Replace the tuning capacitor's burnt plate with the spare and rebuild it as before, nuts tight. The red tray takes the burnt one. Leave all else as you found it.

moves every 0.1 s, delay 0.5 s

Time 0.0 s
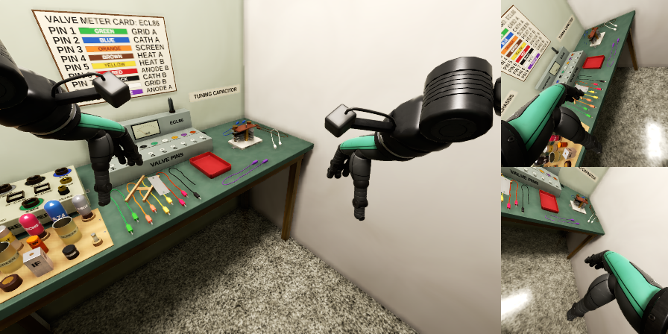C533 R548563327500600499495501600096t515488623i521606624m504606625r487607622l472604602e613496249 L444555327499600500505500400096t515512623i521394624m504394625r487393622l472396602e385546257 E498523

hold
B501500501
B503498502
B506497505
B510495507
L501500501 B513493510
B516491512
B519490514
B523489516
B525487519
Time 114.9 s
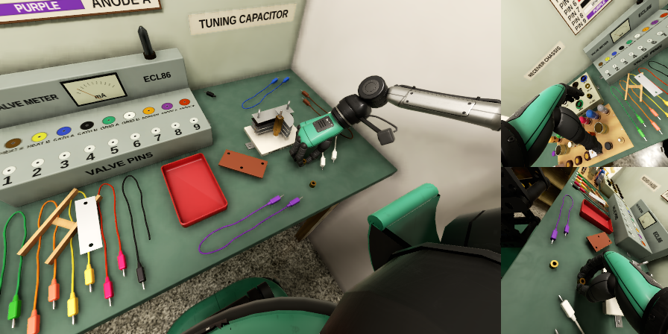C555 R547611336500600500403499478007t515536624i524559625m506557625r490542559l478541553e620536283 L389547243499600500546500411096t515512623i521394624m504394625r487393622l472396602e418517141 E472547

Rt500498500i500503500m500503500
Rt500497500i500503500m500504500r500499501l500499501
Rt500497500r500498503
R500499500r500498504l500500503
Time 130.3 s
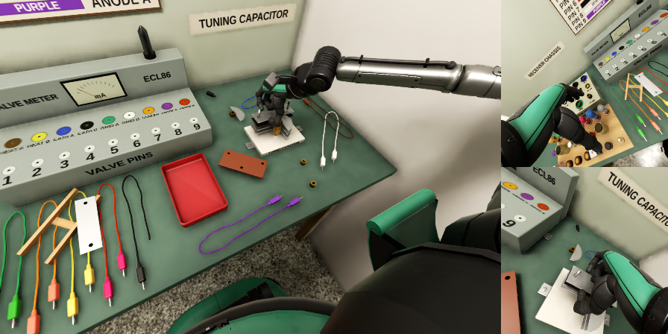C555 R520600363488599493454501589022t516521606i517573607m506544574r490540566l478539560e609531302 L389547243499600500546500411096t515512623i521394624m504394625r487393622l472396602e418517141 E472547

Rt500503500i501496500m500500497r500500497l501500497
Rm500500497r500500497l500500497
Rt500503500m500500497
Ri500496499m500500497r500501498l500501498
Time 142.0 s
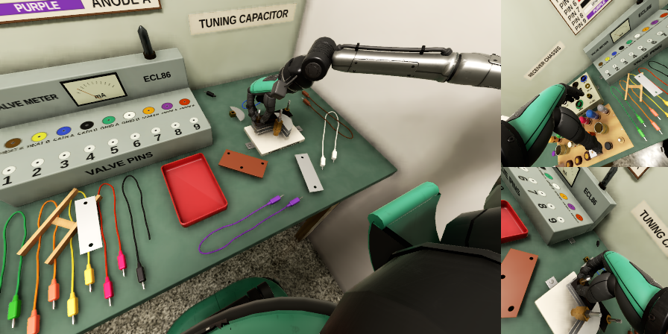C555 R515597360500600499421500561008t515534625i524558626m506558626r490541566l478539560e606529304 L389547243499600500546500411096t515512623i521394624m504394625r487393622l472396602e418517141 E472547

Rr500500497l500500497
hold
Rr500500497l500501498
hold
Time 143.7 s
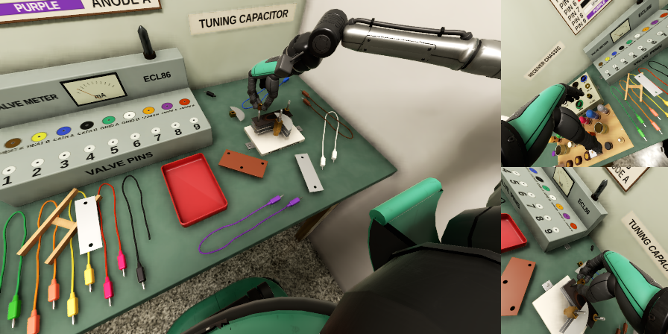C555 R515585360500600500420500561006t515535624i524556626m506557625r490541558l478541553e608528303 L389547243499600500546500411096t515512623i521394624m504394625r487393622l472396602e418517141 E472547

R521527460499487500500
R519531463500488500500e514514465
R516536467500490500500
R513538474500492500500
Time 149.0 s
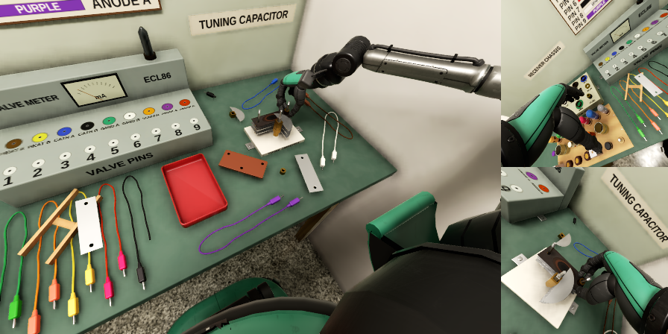C555 R536597371500600500436500577016t515531625i524562626m506562625r490540566l479539559e613532296 L389548243499600500546500411096t515512623i521394624m504394625r487393622l472396602e418517141 E472547

Ri499497499m500497499l501500497
Rr500500497
Rt501507498i499496498r500500497l501501498
R500498500
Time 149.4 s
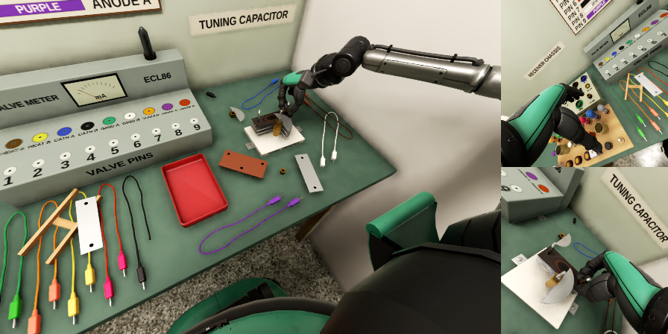C555 R536597371500600500436500577008t515534625i524556626m506557625r490540566l479539559e613532296 L389548243499600500546500411096t515512623i521394624m504394625r487393622l472396602e418517141 E472547

R500493500r500500497l500500498
R500485500
R500476500r499501498l500501498
R500471500
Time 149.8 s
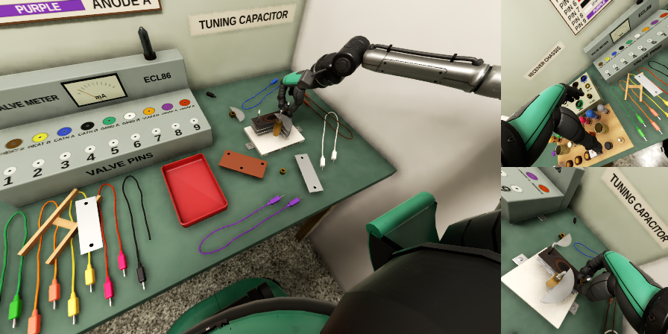C555 R536598371500600499436500577006t515536625i524557626m507558625r491540563l479539556e613532296 L389548243499600500546500411096t515512623i521394624m504394625r487393622l472396602e418517141 E472547

R500471500
R503476501500501500500
R508484502500502500500
R517496503500505500500
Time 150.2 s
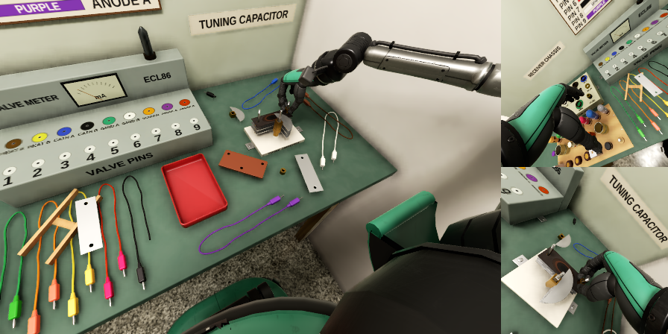C555 R536595371500600499436501577006t515536625i524557625m507558625r491540560l479539554e613532296 L389548243499600500546500411096t515512623i521394624m504394625r487393622l472396602e418517141 E472547

R527509505500507500500
R533521506500509500500
R534530506500510500500
R531536506500509500500
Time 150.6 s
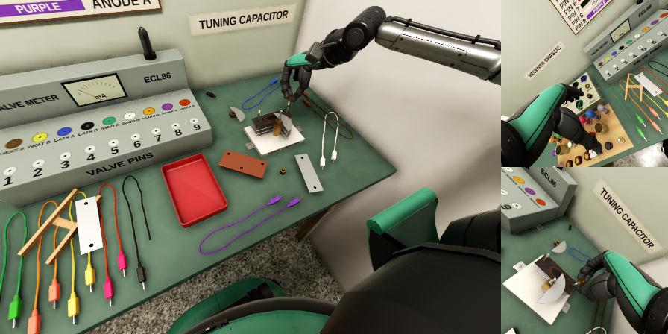C555 R536584371500600499437500577006t515536625i524557625m507558625r490541559l479541553e614531295 L389548243499600500546500411096t515512623i521394624m504394625r487393622l472396602e418517141 E472547

R525540504500507500500e502505495
R518539503500505500500e499505499
R511535501
R504526501
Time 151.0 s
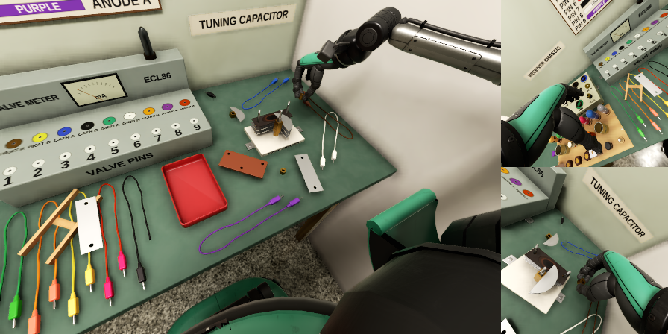C555 R545587373500600499444500583006t515536625i524557625m507558625r490541559l479541553e617532291 L389548243499600500546500411096t515512623i521394624m504394625r487393622l472396602e418517141 E472547

R502521500
R500513500
hold
hold
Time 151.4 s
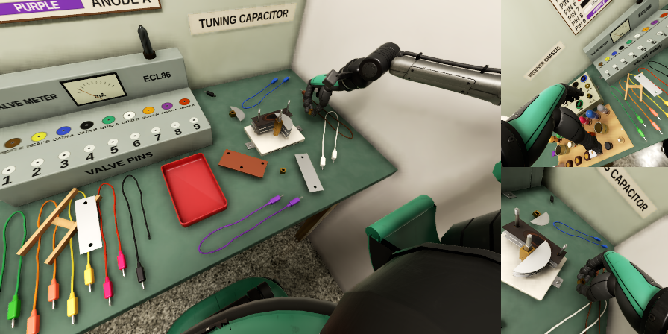C555 R556601375499600499453501588006t515536625i524557625m507558625r490541559l479541553e618533288 L389547243499600500546500411096t515512623i521394624m504394625r487393622l472396602e418517141 E472547

hold
R500500500t500503499i500498500m500498499
Rt500501500i500499500m500499500
Rt500499500i500501500m500501500
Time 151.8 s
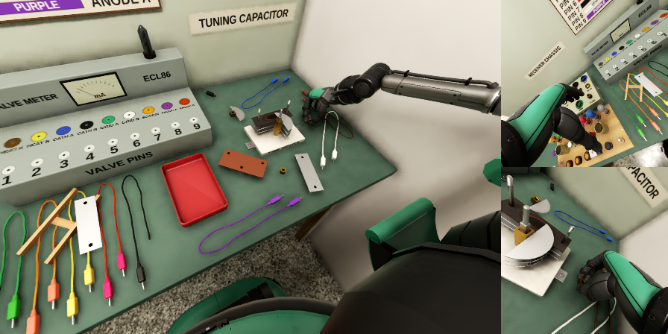C555 R557610375499600499453501588006t515536625i524557625m507558625r490541559l479541553e617534290 L389547243499600500546500411096t515512623i521394624m504394625r487393622l472396602e418517141 E472547

R500499500t500499500i500502500m500502500
Rt500498500i500503500m500503500
Rt500497500i500503500m500503500
Rt500496500i500504500m500504500r500500502l500499502
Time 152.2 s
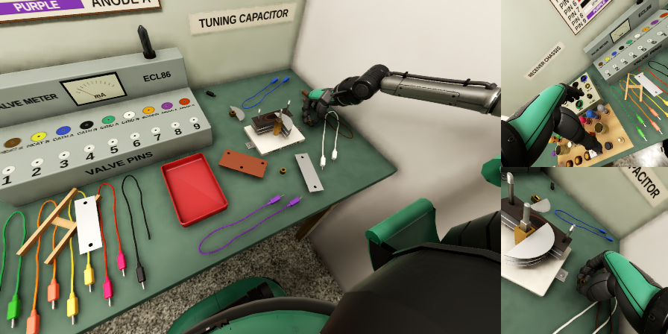C555 R557611375499600499453500588007t515535625i524557626m507558625r490541559l479541553e617534290 L389547243499600500546500411096t515512623i521394624m504394625r487393622l472396602e418517141 E472547

Rr500499504l500500503
Rm500501500r500499504l500499503
Ri499501500r500500504l500500503
R500496500r500501503
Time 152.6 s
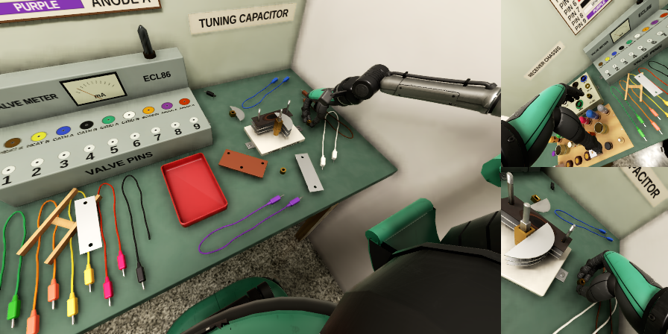C555 R557611375499600499453500588011t515534625i524559626m507561626r490541559l479541553e617534290 L389547243499600500546500411096t515512623i521394624m504394625r487393622l472396602e418517141 E472547

R500487500r500500502l500500502
R498475499t500498500i500502500m500502500r500500502
R494462497500499500500
R486455492500497499500l501500501
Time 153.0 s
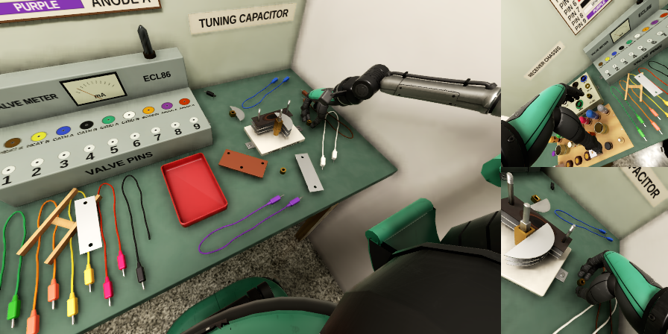C555 R557611375499600499453500588018t515530625i524563626m507564626r490540562l478540556e617534290 L389547243499600500546500411096t515512623i521394624m504394625r487393622l472396602e418517141 E472547

R478453487500494499500
R469457482500491498500l501499501
R462464478500489498500
R457473476500487498500
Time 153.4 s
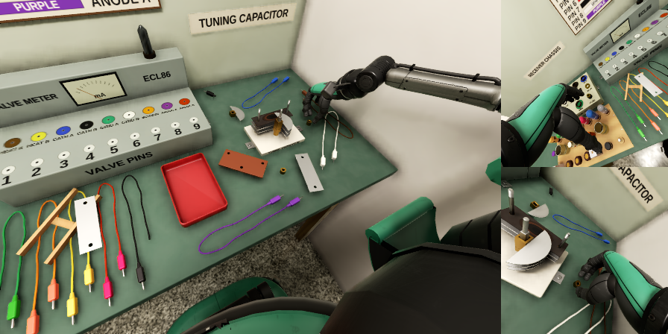C555 R557604375499600499453500588020t515529625i523564626m507564626r490540565l478540558e618533288 L389547243499600500546500411096t515512623i521394624m504394625r487393622l472396602e418517141 E472547

R455483474500487498500
R460496477501488499500
R470510482501491499500
R482522489500495499500
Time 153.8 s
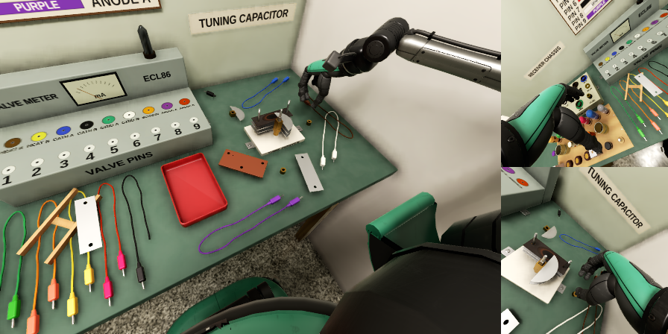C555 R547586369501600500445501584022t514528625i524565626m507565626r490540566l479539559e619532287 L389547243499600500546500411096t515512623i521394624m504394625r487393622l472396602e418517141 E472547

R492529495
R498530499
R501527501
R501520501
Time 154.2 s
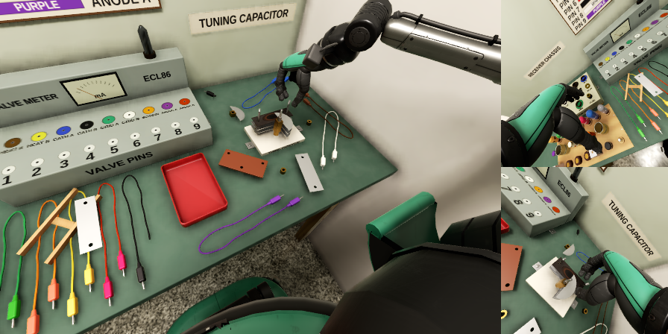C555 R531581360504600502432501573022t514528625i524565626m507565626r490540566l479539559e616531291 L389547243499600500546500411096t515512623i521394624m504394625r487393622l472396602e418517141 E472547

R500514500
R499508499
hold
hold
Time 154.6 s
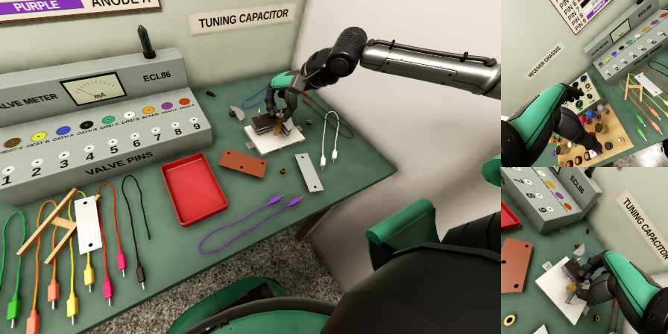C555 R528592357505600502430502571022t514528625i524565626m507565626r490540566l479539559e614532294 L389547243499600500546500411096t515512623i521394624m504394625r487393622l472396602e418517141 E472547

hold
R501499501t501506500i500495500m500495500
Rt501507500i500494500m500494500
Rt500507500i500494500m500494500
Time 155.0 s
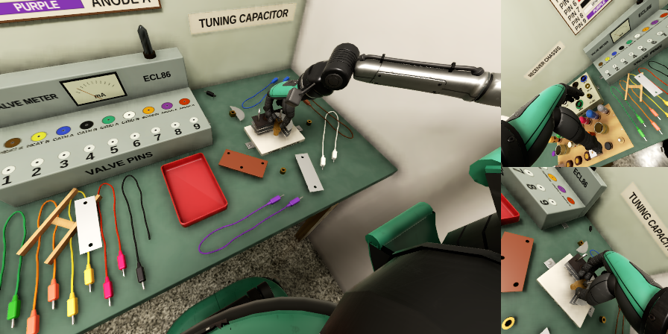C555 R527598357504600502430502571021t514528625i524565626m507565626r490540566l479539559e614533295 L389547243499600500546500411096t515512623i521394624m504394625r487393622l472396602e418517141 E472547

Rt500506499i500493499m500494499
Rt500501499i500494499m500499499
Ri500494500
Ri500496500
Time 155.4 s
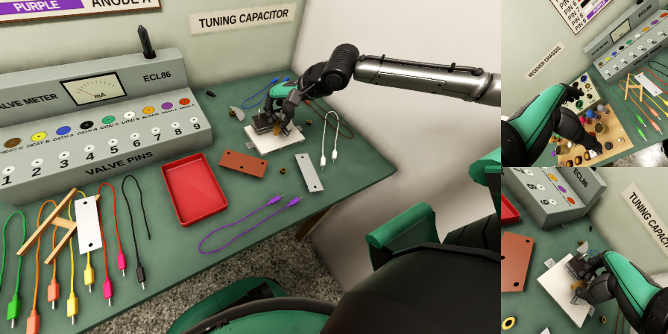C555 R528597358504600502430502571017t515531625i524563626m507563626r490540566l479539559e614533295 L389547243499600500546500411096t515512623i521394624m504394625r487393622l472396602e418517141 E472547

Rt500503499i500499500m499498499
Rt500508498i499499499m499496499r500500499l500500499
Rt501512496i499498498m499493497r500500497l500500497
Rt501514496i499497498m500492497
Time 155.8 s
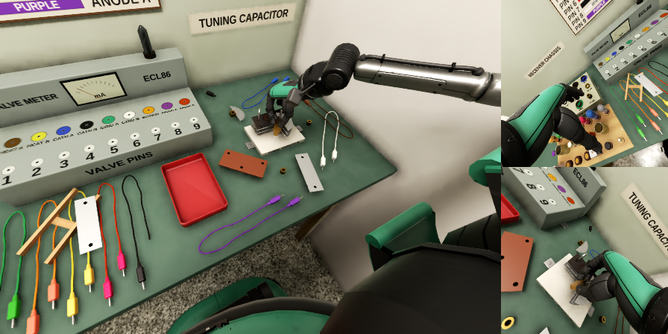C555 R528597358504600502430502571009t515533625i524555625m507561626r490540566l479539559e614533295 L389547243499600500546500411096t515512623i521394624m504394625r487393622l472396602e418517141 E472547

Rr500500497l501500497
Rt499508498i500499500m500494498r500500497l501501498
Rl501501498
Rr500500497l500500498
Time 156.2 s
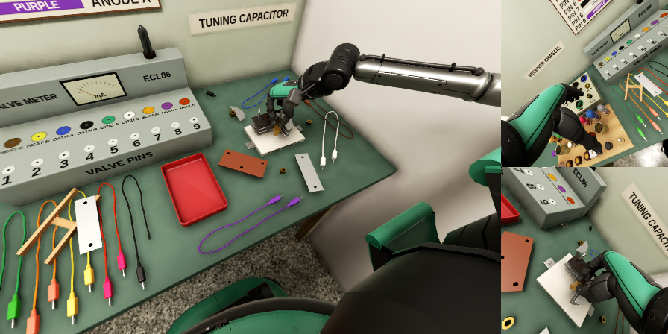C555 R528597358504600502430502571006t516534624i523552625m506560626r490540566l479539559e614533295 L389547243499600500546500411096t515512623i521394624m504394625r487393622l472396602e418517141 E472547

R500496500l500500498
R500491500i500500499r500501497l500500498
R500485500
R500481500r500501498l500501498
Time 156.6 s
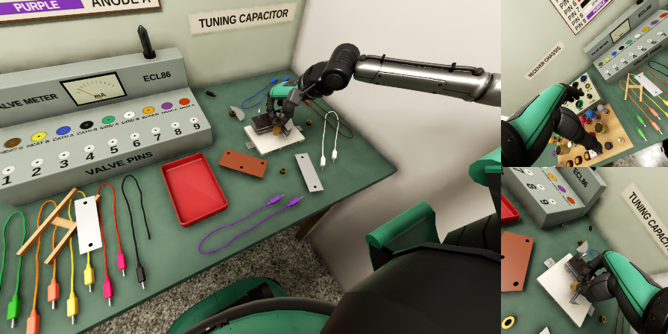C555 R528597358504600502430502571005t516535624i523551624m507560626r490540562l479540555e614533295 L389547243499600500546500411096t515512623i521394624m504394625r487393622l472396602e418517141 E472547

R500479500t499510497r500501498
R499478500t499510497m500493497
R500478500i499499500r499501499l500501499
R500478500m499492496r499501499
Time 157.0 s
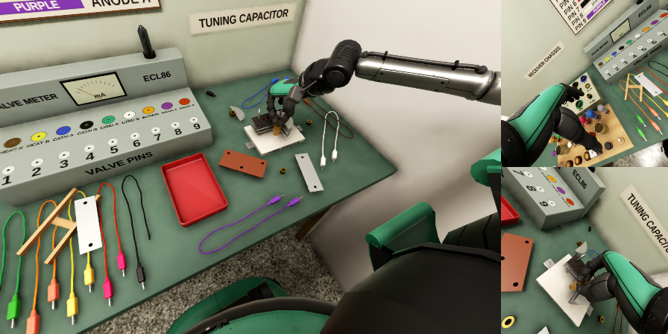C555 R528595358504600502430502571005t516535624i523551624m506560626r490541559l479540553e614532294 L389547243499600500546500411096t515512623i521394624m504394625r487393622l472396602e418517141 E472547

R504480497500499501500t499510496
R510484491i500498500r500501499
R522491483500499501500
R532498474500499501500
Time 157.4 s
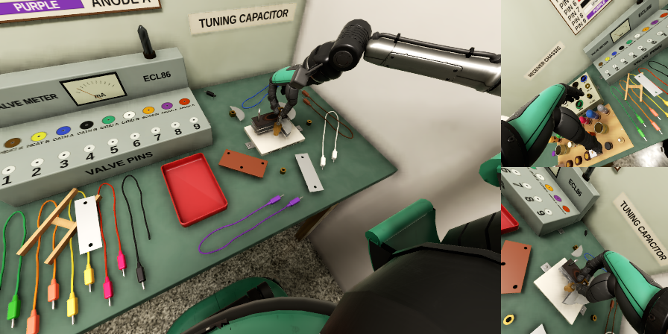C555 R528587358504600502430502571005t516536624i523552624m507561626r490542557l478541551e615532294 L389547243499600500546500411096t515512623i521394624m504394625r487393622l472396602e418517141 E472547

R539506468500499502500e522505447
R542511466500499502500e520506439
R542516467500498502500t499511497m500491496e514506438
R541519467e509502438
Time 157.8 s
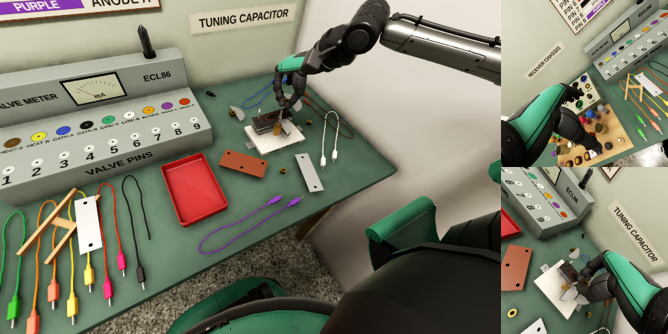C555 R530580355504600502429501571004t516536624i523551624m506561626r490543556l478542551e616531291 L389547243499600500546500411096t515512623i521394624m504394625r487393622l472396602e418517141 E472547

R539524468499498501500e503503442
R538526469500499502500
R535532472500499502500
R532535475500499501500
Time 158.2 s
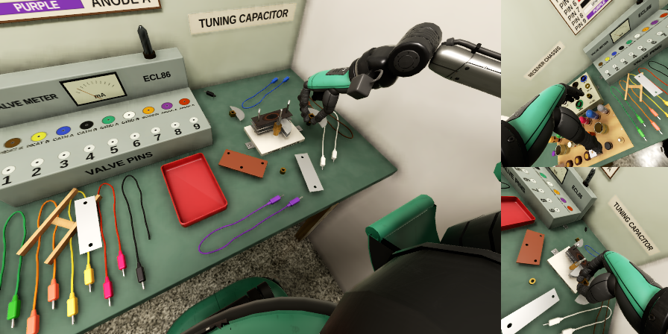C555 R546582343501600503428498570004t516536624i523551624m506561626r490543556l478542551e624533271 L389547243499600500546500411096t515512623i521394624m504394625r487393622l472396602e418517141 E472547

R524537481e495502476
R515535488e497505490
R507528494
R503521498
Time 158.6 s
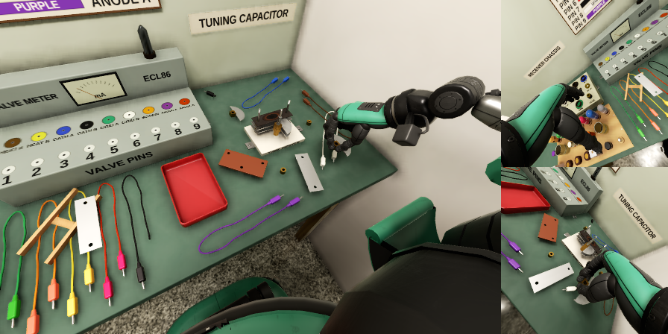C555 R561592331498600503427496568004t516536624i523551624m506561626r490543556l478542551e626534246 L389547243499600500546500411096t515512623i521394624m504394625r487393622l472396602e418517141 E472547

R501512499
R500505500
hold
Rt498511496
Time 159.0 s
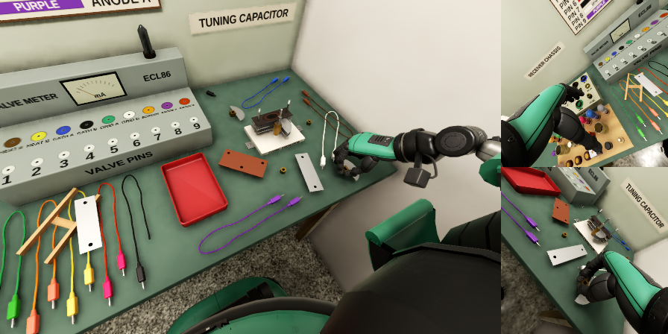C555 R570606324497600503426496568004t516536624i523551624m506561626r490543556l478542551e624534235 L389547243499600500546500411096t515512623i521394624m504394625r487393622l472396602e418517141 E472547

hold
Rt498507497m500493497
R500500500t500502500i500499500m500498500
Rt501500500i500501500m500501500
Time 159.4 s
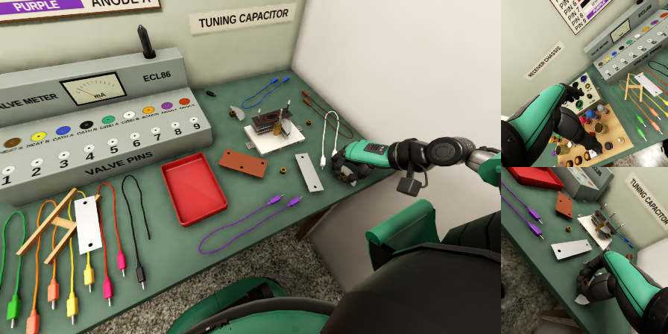C555 R570611324497600503426496567004t516536624i523551624m506561626r490543556l478542551e625535236 L389547243499600500546500411096t515512623i521394624m504394625r487393622l472396602e418517141 E472547

Rt501499500i500502500m500501500
Rt500498500i500503500m500502499
Rt500497500i500503500m500502499
Rt500493500i500510501m500506500r500499502l500499501
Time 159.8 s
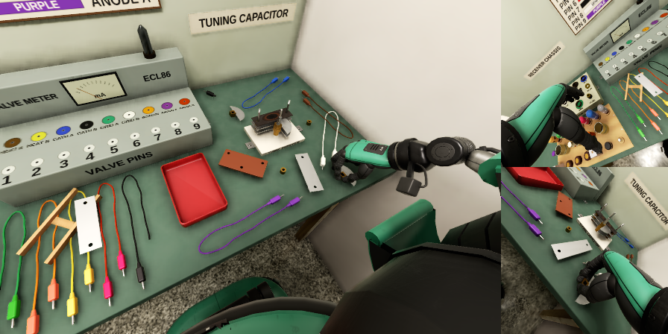C555 R570611324497600503426496568005t515536624i523551624m506561626r490543556l478542551e625535236 L389547243499600500546500411096t515512623i521394624m504394625r487393622l472396602e418517141 E472547

Rt500492500i501511501m500505500r500499504l500499504
Rt499493500m500501500r500497504l501498506
Rt499495500r500499505l500500504
R500497500i500502500l500500502
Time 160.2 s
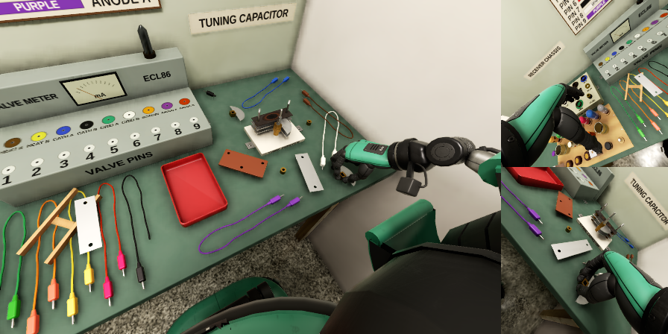C555 R570611324497600503426496568008t516534624i523553624m506563626r490543556l478542551e625535236 L389547243499600500546500411096t515512623i521394624m504394625r487393622l472396602e418517141 E472547

R500493500r500500502l500500502
R500489500t500501500r500500502
R500487500t500503500r500500502
R500488500r500500502l501500502
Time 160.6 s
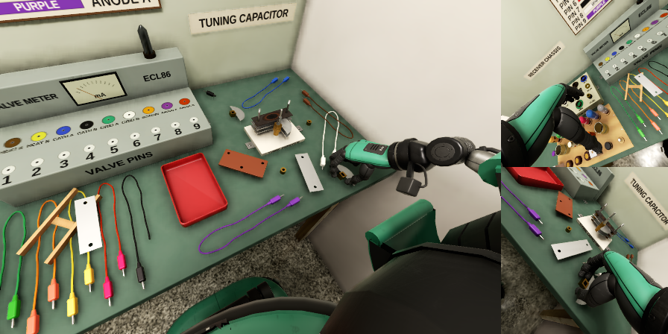C555 R570611324497600503426496568023t515527624i524564625m506567625r490540560l478540555e625535236 L389547243499600500546500411096t515512623i521394624m504394625r487393622l472396602e418517141 E472547

R500491500r500500502
R500494500r500500502
Rl500499501
hold
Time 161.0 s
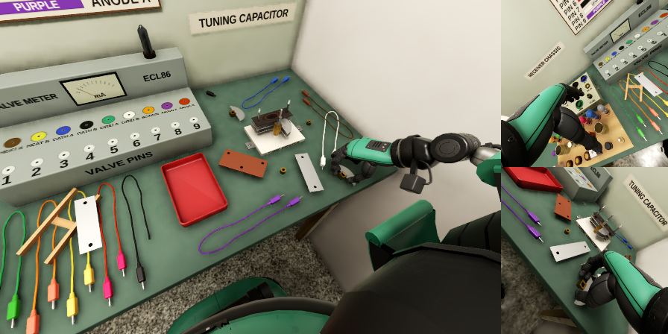C555 R570608324497600503426496568025t515525624i524565625m506566625r490540563l478540557e625534236 L389547243499600500546500411096t515512623i521394624m504394625r487393622l472396602e418517141 E472547

hold
Ri500501500
Rt500495502i500507502m500495497
Rt500483503i498521503m499483484
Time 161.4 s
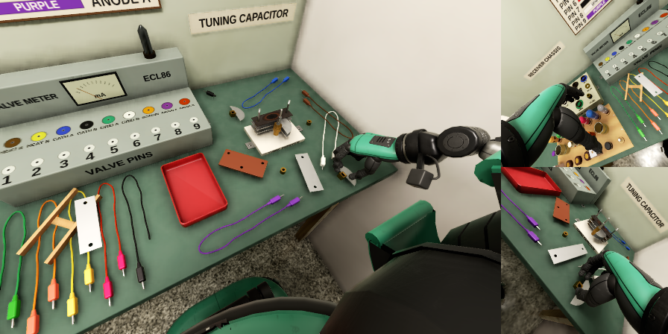C555 R570604324497600503426496567022t515528624i524565625m506566625r490540566l479540559e624533234 L389547243499600500546500411096t515512623i521394624m504394625r487393622l472396602e418517141 E472547

Rt500470501i495532501m499478466
Rt500467497i492531496m500485461
Rt501476496i494520495m501496470
Ri496509497m501500484
Rt500495499m501500492
hold
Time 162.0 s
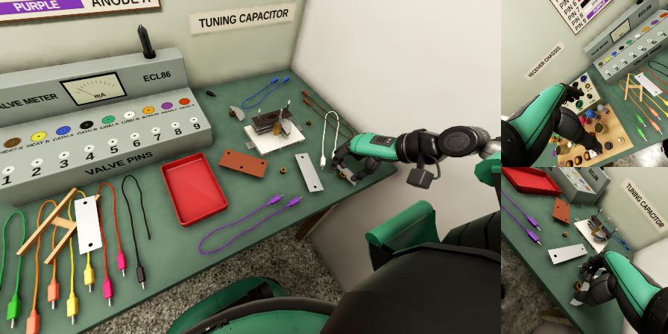C555 R570604324497600503426496568034t515517627i523580628m505554615r490540566l478539560e624533234 L389547243499600500546500411096t515512623i521394624m504394625r487393622l472396602e418517141 E472547

hold
R498495502t500505501i500497501
R495489504t500510502i500491502e500503504
R488481509499502501500t500515501i500489501
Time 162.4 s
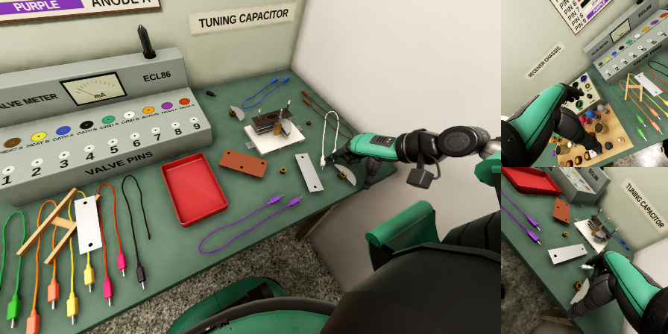C555 R570604324497600503426496568070t515488623i516603625m506544577r490540566l478539560e624533234 L389547243499600500546500411096t515512623i521394624m504394625r487393622l472396602e418517141 E472547

R481476515498504501500t500512501i500488500
R473472522498505501500i500489493
R467471527497506502500i500487486e506501542
R463472530497507502500t500500497i501489483e503502551
